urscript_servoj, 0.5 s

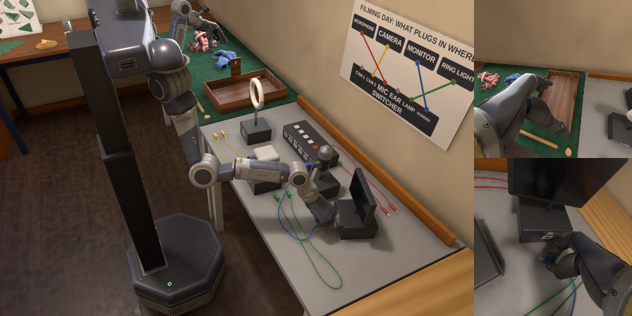R joints 64 27 -41 63 4 -54 39, 480 -517 34, 7 14 -99, 52 -85 -9, 4, tips 16 38 124, 22 57 125, 9 57 125, -9 40 58, -21 40 52. L joints 34 31 0 123 21 -112 25, 441 330 361, 24 -34 -91, -82 -57 0, 96, tips 15 12 123, 21 -106 124, 4 -106 125, -13 -107 122, -28 -104 102. Torso joints 732. Base. Camera -93 -1088 1011, 30 68 -67, 91 -41 -1
servoj([1.1118, 0.4673, -0.7239, 1.1062, 0.0710, -0.9417, 0.6867]) # right
rq_move(243) # right
set_thumb([0.016, 0.038, 0.124]) # right
set_index([0.022, 0.057, 0.125]) # right
set_middle([0.009, 0.057, 0.125]) # right
set_ring([-0.009, 0.040, 0.058]) # right
set_little([-0.021, 0.040, 0.052]) # right
servoj([0.5928, 0.5340, -0.0037, 2.1555, 0.3629, -1.9607, 0.4339]) # left
rq_move(0) # left
set_thumb([0.015, 0.012, 0.123]) # left
set_index([0.021, -0.106, 0.124]) # left
set_middle([0.004, -0.106, 0.125]) # left
set_ring([-0.013, -0.107, 0.122]) # left
set_little([-0.028, -0.104, 0.102]) # left
set_torso([0.732])
set_base([0.000, 0.000, 0.0000])

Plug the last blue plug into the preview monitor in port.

servoj([1.0296, 0.5852, -0.6680, 0.9776, 0.1382, -1.1289, 0.9457]) # right
rq_move(255) # right
set_thumb([0.021, 0.074, 0.103]) # right
set_index([0.020, 0.038, 0.116]) # right
set_middle([0.005, 0.038, 0.114]) # right
set_ring([-0.010, 0.041, 0.057]) # right
set_little([-0.022, 0.042, 0.051]) # right
set_base([0.000, 0.000, 0.0003])
